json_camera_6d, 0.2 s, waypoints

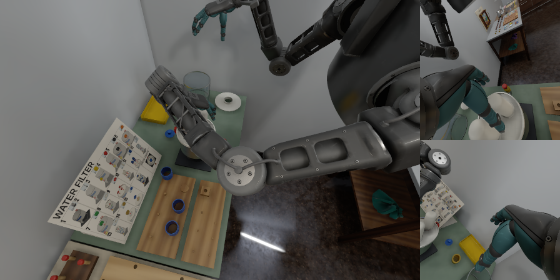R -3 -420 756, -28 58 76, -94 -3 -33, 96, tips 15 -12 123, 21 106 124, 4 106 125, -13 107 122. L -43 -75 729, -2 57 82, -94 26 -21, 96, tips 15 12 123, 21 -106 124, 4 -106 125, -12 -105 122. Base. Camera 1638, 3 -57 -82
{"right": {"position": [-0.003, -0.420, 0.756], "rotation": [0.164, 0.814, -0.557, -0.945, -0.032, -0.326], "gripper": 0.096, "thumb": [0.015, -0.012, 0.123], "index": [0.021, 0.106, 0.124], "middle": [0.004, 0.106, 0.125], "ring": [-0.013, 0.107, 0.122]}, "left": {"position": [-0.043, -0.075, 0.729], "rotation": [0.332, 0.782, -0.528, -0.943, 0.262, -0.206], "gripper": 0.096, "thumb": [0.015, 0.012, 0.123], "index": [0.021, -0.106, 0.124], "middle": [0.004, -0.106, 0.125], "ring": [-0.012, -0.105, 0.122]}, "base": [0.000, 0.000, 0.000]}

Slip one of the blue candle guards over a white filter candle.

{"right": {"position": [-0.003, -0.420, 0.756], "rotation": [0.164, 0.814, -0.557, -0.945, -0.032, -0.326], "gripper": 0.096, "thumb": [0.015, -0.012, 0.123], "index": [0.021, 0.106, 0.124], "middle": [0.004, 0.106, 0.125], "ring": [-0.013, 0.107, 0.122]}, "left": {"position": [-0.052, -0.076, 0.718], "rotation": [0.395, 0.763, -0.512, -0.919, 0.314, -0.240], "gripper": 0.078, "thumb": [0.015, -0.001, 0.124], "index": [0.021, -0.090, 0.125], "middle": [0.004, -0.093, 0.125], "ring": [-0.013, -0.094, 0.121]}, "base": [0.000, 0.000, 0.000]}
